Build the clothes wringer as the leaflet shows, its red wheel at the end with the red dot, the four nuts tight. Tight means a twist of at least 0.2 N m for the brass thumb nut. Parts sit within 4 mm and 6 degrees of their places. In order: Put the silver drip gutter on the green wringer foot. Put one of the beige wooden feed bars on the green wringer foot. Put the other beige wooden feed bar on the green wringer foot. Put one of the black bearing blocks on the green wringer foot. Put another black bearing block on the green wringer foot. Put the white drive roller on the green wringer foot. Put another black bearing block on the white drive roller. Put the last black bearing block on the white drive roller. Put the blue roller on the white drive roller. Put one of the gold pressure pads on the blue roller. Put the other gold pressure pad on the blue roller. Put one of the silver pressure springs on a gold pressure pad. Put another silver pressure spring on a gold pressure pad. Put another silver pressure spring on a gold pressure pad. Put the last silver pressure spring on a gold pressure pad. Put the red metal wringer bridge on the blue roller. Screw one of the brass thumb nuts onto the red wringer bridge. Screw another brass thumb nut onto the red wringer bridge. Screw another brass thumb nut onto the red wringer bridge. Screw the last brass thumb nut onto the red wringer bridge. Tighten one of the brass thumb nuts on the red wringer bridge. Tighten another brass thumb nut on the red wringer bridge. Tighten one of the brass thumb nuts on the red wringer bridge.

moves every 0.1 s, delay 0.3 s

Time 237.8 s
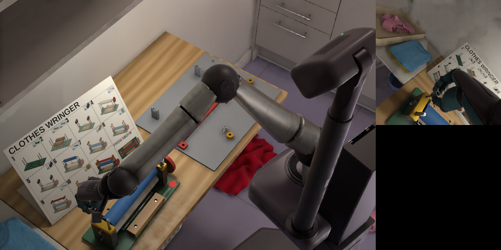C551 R429838444501600503408500538008t515534624i524557625m507557625r490543556l478541551e518749484

hold
hold
R502510500
R502520500
R502526500
R501523500
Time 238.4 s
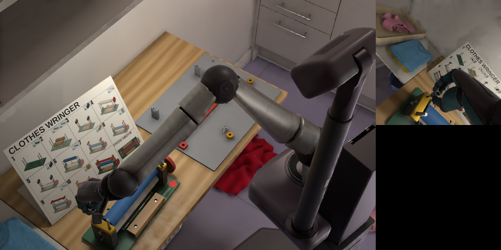C551 R428839444501600503408500538007t515534624i524557625m507557625r490543556l478541551e518749484

R501515500
hold
hold
Rt500513495m499491495
Rt500512496
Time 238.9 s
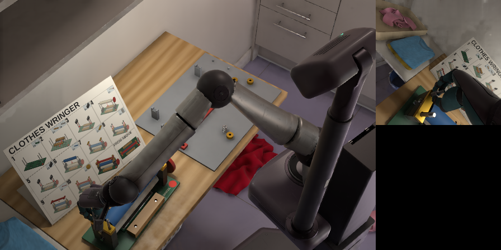C551 R428848444502600503408500538007t515534624i524557625m507557625r490543556l478541551e515752483

Rt501514495
Rt500507498i499497499m500495498
Rt501500500i500501500m501500500
Rt500498500i500502500m500502500
Rt500496500i500504500m500504500
Rt500493500i500508500m500508500r500499502l500499501
Ri500508500m500509500r500497503l501497503
Rt500498500i500505500m500505500r500498506l501498505
Rr500499504l500499503
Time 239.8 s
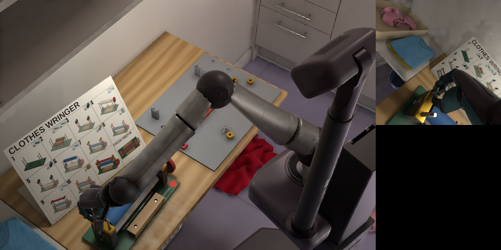C551 R428848444502600503408500538014t515531624i524560625m506560625r490543556l478541551e515753483

R501492500l500500502
R501479500r500500502l500500502
R503462502e511486507
R506446504r500500502l501500502e518479510
R511438510500499500500r500500502l501500502e525473515
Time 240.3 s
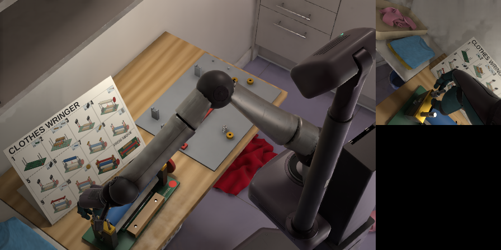C551 R428847444502600504408500538024t515528624i524567625m506567625r490540561l478539556e515752483

R519436518500498500500r500500502
R529444528500497500500r500500502
R538456538499496500500l500500501
R546473546499496500500
R550489550499496500500e556469526
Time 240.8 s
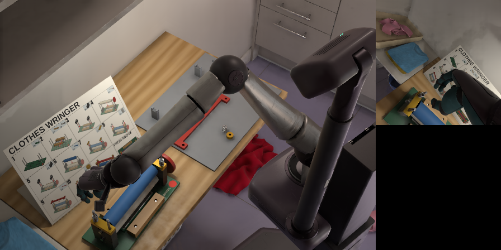C551 R432826448501600503407500537024t515528624i524567625m506567625r490540565l479539559e523743487

R552501552500496500500e555474522
R552510552500497500500e553478517
R552515552500496500500
R553517552499496499500
R553518552499496499500
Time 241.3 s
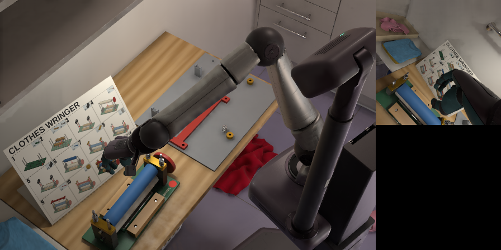C551 R448818464500600503405499533024t515528624i524567625m506567625r490540566l479539560e545729497

R552518552499496500500
R552518552500496500500e542489499
R552518552500496500500e539492501
R552518552500496500500e537495505
R552518552499496500500
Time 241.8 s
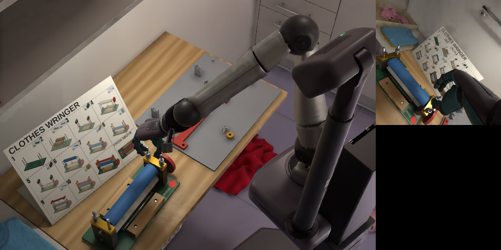C551 R470825487500600502404500527024t515528624i524567625m506567625r490540566l479539560e565722499

R552518552499496500500
R552518552499496500500
R552517552
R552517552500497500500
R552518552500496500500e569539553
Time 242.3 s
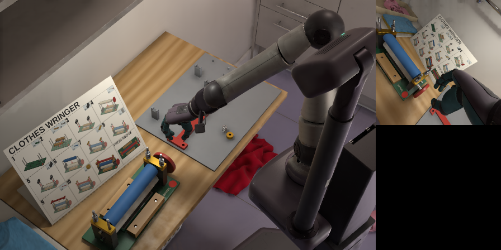C551 R491833508500600501402500521024t515528624i524567625m506567625r490540566l479539560e581720502

R551519552500496500500e577550554
R550522552500496500500e578559548
R549526551500497500500e574562538
R546532546500497500500e563562529
R541538540500497500500e551558523
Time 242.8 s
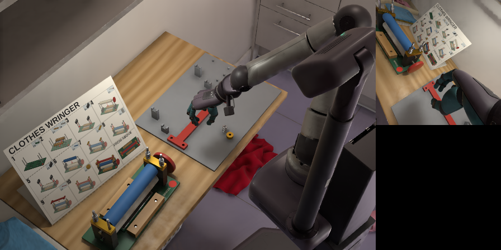C551 R511841530500600500401500516024t515528624i524567625m506567625r490540566l479539560e604731521

R533542532500497500500e535550519
R524543523e519539517
R516539515500498500500e507527514
R509532508e498516512
R504523503e494508509
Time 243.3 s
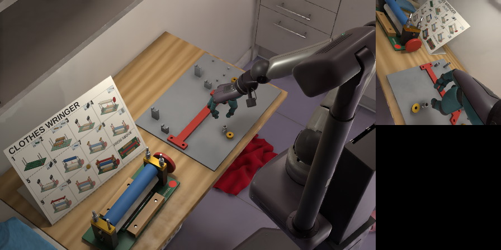C551 R528855547499600500401499512024t515528624i524567625m506567625r490540566l479539560e629755534

R502515500e493503506
R500509499e494501504
R500506499e495500503
Re497500502
hold
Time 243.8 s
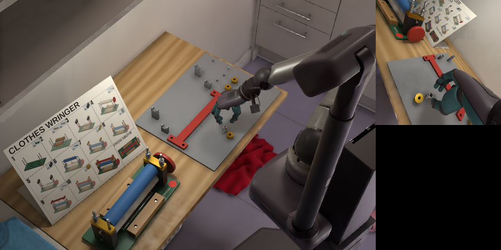C551 R531866550499600500401500510024t515528624i524567625m506567625r490540566l479539560e630763538

hold
hold
R500500499
hold
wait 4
R500500499
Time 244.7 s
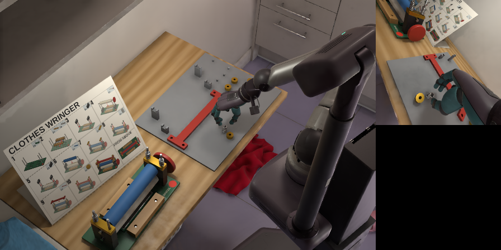C551 R531867550500600500401500510024t515528624i524567625m506567625r490540566l479539560e629763539

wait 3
R499509499
R499517498
R499523498500500499500
R500521499e479498510
R500515499e485499507
hold
hold
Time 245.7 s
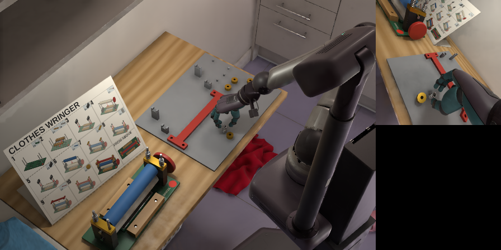C551 R530872550500600500401500510024t515528624i524567625m506567625r490540566l479539560e625763542

hold
hold
Rt500504500i499495500m500496500
hold
Ri500495500m500496500
